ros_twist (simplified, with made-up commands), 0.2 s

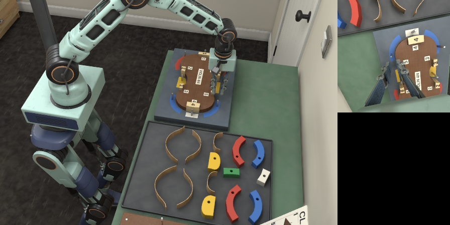R 558 206 112, 0 1 -100, -100 -8 0, 19. Base. Camera 578 -859 1150, -14 65 -75, 98 20 0

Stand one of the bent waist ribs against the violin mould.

twist: {linear: {x: 0.022, y: -0.280, z: -0.001}, angular: {x: -0.03, y: -0.02, z: 0.18}}
gripper: {position: 0.019}
cmd_vel: {linear: {x: 0.000, y: 0.000}, angular: {z: 0.00}}
